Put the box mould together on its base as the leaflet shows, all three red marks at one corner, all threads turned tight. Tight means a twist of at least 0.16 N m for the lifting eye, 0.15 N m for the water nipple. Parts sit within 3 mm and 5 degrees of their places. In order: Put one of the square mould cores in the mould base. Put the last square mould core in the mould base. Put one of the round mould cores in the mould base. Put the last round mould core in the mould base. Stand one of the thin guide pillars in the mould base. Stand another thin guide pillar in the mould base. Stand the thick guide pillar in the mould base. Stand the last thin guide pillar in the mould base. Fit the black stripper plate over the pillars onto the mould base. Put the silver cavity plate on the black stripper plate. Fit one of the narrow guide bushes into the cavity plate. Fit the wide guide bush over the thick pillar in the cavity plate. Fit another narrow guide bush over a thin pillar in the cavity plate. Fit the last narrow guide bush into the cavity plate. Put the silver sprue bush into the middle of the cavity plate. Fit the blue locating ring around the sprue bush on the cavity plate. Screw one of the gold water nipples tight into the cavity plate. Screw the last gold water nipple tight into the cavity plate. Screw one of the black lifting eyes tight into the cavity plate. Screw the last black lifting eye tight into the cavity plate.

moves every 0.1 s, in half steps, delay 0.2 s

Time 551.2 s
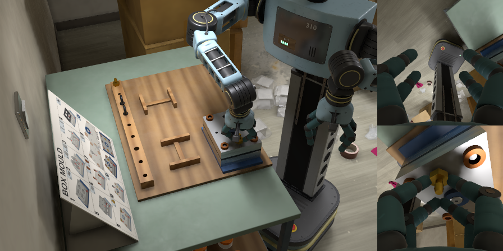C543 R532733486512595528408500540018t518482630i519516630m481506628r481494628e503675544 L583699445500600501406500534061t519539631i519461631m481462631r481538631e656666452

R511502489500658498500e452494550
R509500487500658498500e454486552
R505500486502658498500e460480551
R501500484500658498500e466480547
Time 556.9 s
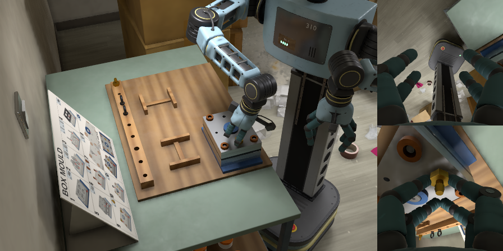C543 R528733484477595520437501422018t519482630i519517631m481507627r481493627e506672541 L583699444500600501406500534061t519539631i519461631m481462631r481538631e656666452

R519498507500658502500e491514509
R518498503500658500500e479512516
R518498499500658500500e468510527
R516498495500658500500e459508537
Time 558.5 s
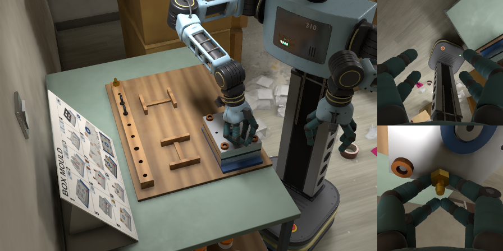C543 R533733478514595474588500547018t519483630i519517631m481507627r481493627e490665559 L583699445500600501406500534061t519539631i519461631m481462631r481538631e656666452

R483498507498652500500e541460461
R489498507498610500500i500485495
R494498506498562500500
hold
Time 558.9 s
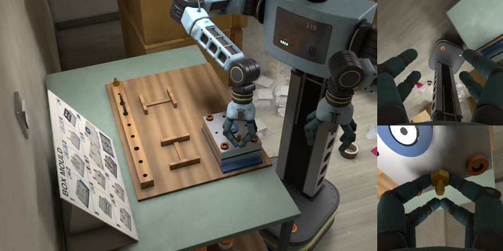C543 R529733478489595472593500464018t519483630i519517631m481507627r481493627e496659555 L583699444500600501406500534061t519539631i519461631m481462631r481538631e656665452

R498498504
hold
hold
R500498502500496500500t500504499i500492497m500499499r500502499
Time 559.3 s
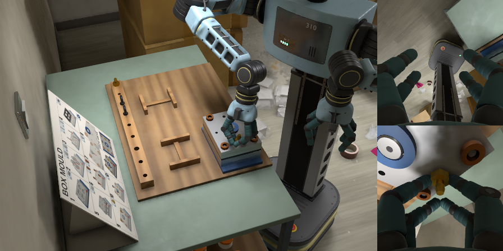C543 R529733479484595473585500448018t519483630i519517631m481507627r481493627e496658554 L583699445500600501406500534061t519539631i519461631m481462631r481538631e656665452

R500498502500490500500t500501500i500501500m500499500r500499500
R504498502500466500500t500498500i500502500m500502500r500498500
R506498502500440500500t500496500i500504500m500504500r500496500
R510498499500406500500t500495500i500504500m500505500r500495500
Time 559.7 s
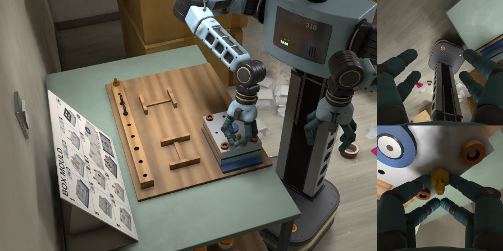C543 R529733478485595473588500453021t519482631i519519631m481507627r481492627e496658554 L583699445500600501406500534061t519539631i519461631m481462631r481538631e656665452

R514498501500380500500
R516498503500364500500t500499500m500509502r500491502
R515498507500356498500m500510503r500490503
R515498509498354498500t500500501i500501500m500510503r500491503
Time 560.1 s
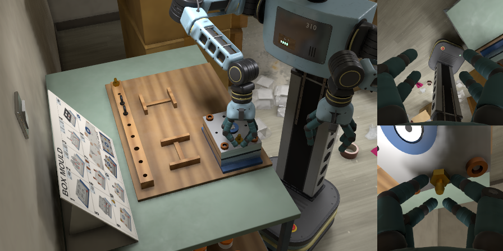C543 R531733478503595470600500510029t519477631i519523631m481513627r481487628e492663559 L583699445500600501406500534061t519539631i519461631m481462631r481538631e656665452

R513498511498354498500r500493502
R511498515498354498500m500504501
R509500517498354500500t500499500
R508500519498352498500
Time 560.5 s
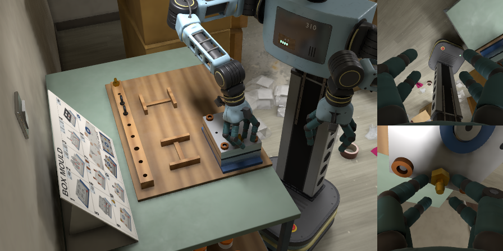C543 R534733480524595482561500579030t519477631i519523631m481522630r481478630e490670559 L583699445500600501406500534061t519539631i519461631m481462631r481538631e656665452

R504500520498352498500
R500498520500352498500
R497498518500354500500
R493498519500354500500
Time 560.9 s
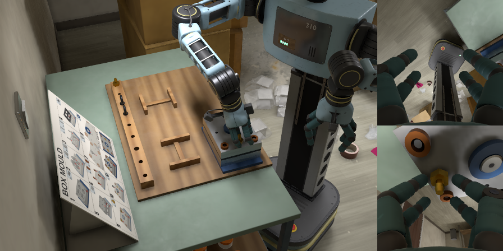C543 R535733483530595505484500599031t519476631i519523631m481523631r481477631e494675553 L583699445500600501406500534061t519539631i519461631m481462631r481538631e656665452

R491500517498354500500
R489498513500354500500
R487498511500354500500
R485498507500354500500e538484471
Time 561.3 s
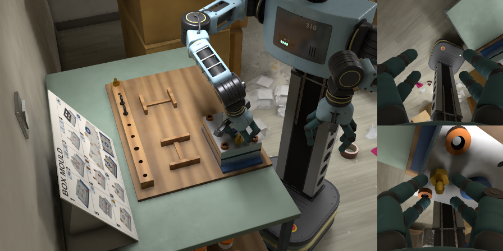C543 R533733485517595525417500556031t519476631i519523631m481523631r481477631e501676545 L583699444500600501406500534061t519539631i519461631m481462631r481538631e656665452

R482498505500354500500e529478480
R482500501500354500500
R484498497500354500500
R485498493500354500500
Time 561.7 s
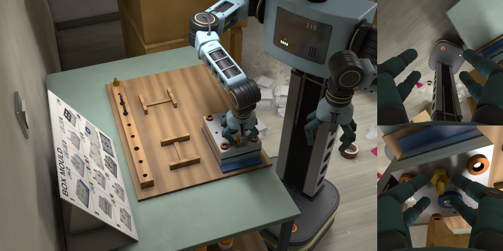C543 R530733486493595530403500478031t519476631i519523631m481523631r481477631e506673541 L583700444500600501406500534061t519539631i519461631m481462631r481538631e656666452

R487498491500354500500t500501500i500499500
R489500491500354500500t500504499i500494498m500495499r500505499
R493500489498360500500t500505500i500495500m500496501r500504501
R497500492500390500500t500505500i500495500
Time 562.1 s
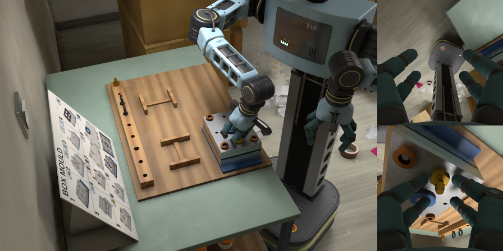C543 R527733484474595516450500413029t519477631i519522631m481522630r481477631e505670542 L583699444500600501406500534061t519539631i519461631m481462631r481538631e656666452

R500500494500424500500t500504501i500501501m500497501r500503501
Rt500501500i500499500m500499500r500501500
R500500502500492500500t500503499i500493498m500494498r500506498
R498500506500534500500t500507497i500487496m500489496r500511496
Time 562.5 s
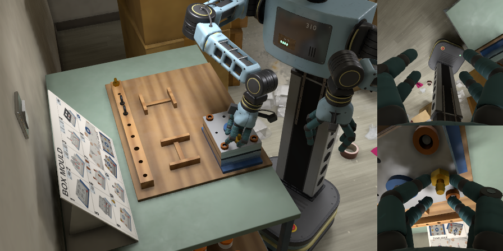C543 R527733482469595501499500400022t519482632i519520631m481518631r481481631e502668545 L583699445500600501406500534061t519539631i519461631m481462631r481538631e656666452

R501500512500576500500t500509497i500485495m500487495r500513495
R503500516500614500500t500508497i500487495
R507498517500638500500t500511496i500485494m500493497r500508497
R511498517500650502500i500485495m500496499
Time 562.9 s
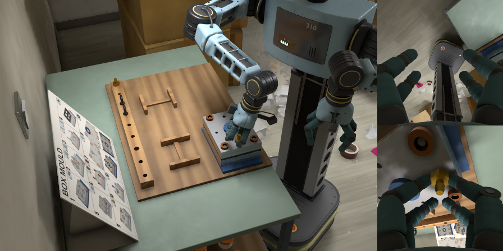C543 R527733483471595510468500405018t519482631i519517631m481507627r481493627e504670543 L583699444500600501406500534061t519539631i519461631m481462631r481538631e656666452

R513498515500656502500r500504499
R517498513500658502500
R517498509500658500500
R518498505500658500500
